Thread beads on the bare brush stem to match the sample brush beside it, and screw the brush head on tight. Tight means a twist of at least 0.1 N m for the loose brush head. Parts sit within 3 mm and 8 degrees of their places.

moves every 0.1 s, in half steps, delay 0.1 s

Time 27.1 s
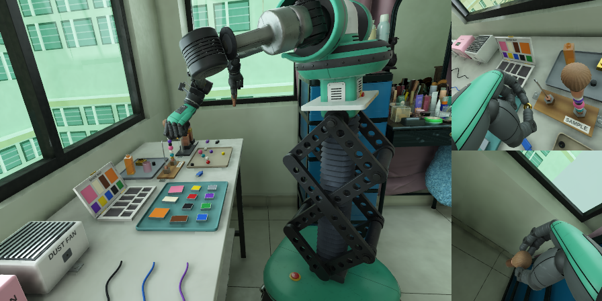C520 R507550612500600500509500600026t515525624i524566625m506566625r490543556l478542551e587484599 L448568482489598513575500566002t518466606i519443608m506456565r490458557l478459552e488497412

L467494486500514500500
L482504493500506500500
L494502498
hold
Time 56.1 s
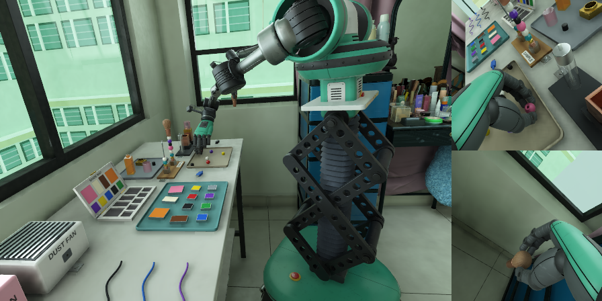C520 R507550612500600500509500600026t514525624i523566626m506566625r490543556l478542551e587484599 L464598529491600499527503596012t515467625i524440626m506439626r490460565l479461558e502517482

L491464480500508500500r500500497l500500498
L478464451500516500500m500507497l500500498
L472476423500522500500r500500497l500499498
L473474403500528500500
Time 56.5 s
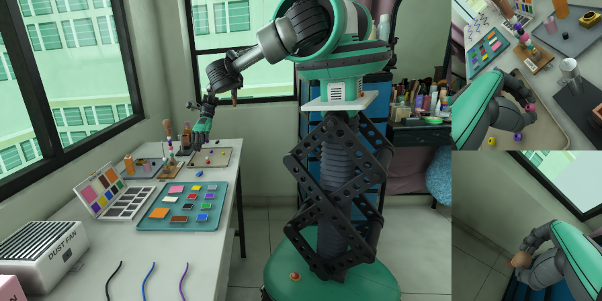C520 R507550612500600500509500600026t514525624i523566626m506566625r490543556l478542551e587484599 L462592525490600500533503594011t515466625i524441625m506439626r490460561l479460555e495515473

L481462395500530498500r500499497l500499498
L491446395498532498500
L497434402498532500500
L490426409498532500500m500506498r500499498l500499498
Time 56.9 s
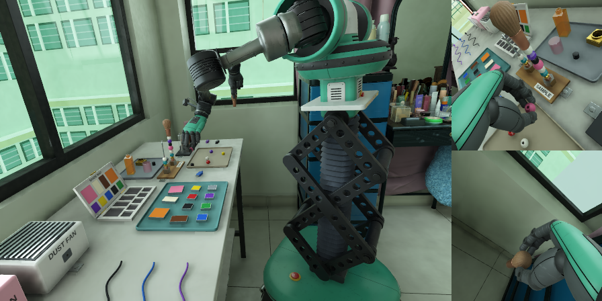C520 R507550612500600500509500600026t514525624i523566626m506566625r490543556l478542551e587484599 L457585504491600502551503586011t515466625i524441625m506439626r490459558l478459553e485508447

L476422417500532498500
L453422432500532498500
L436426447498530500500r500498499
L426436462498528500500
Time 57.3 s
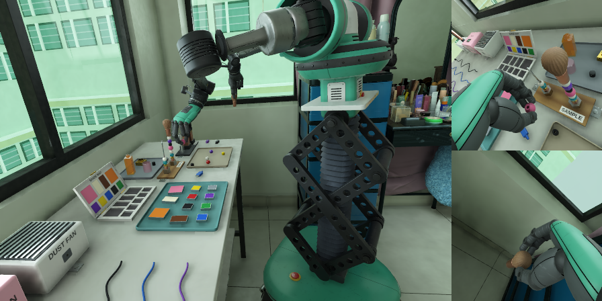C520 R507550612500600500509500600026t514525624i523566626m506566625r490543556l478542551e587484599 L452569487491600505570503572012t515466625i524441625m506439626r490459556l478458551e484496423

L427454472498524500500
L443486481500518500500
L463512488500512500500
L482516495
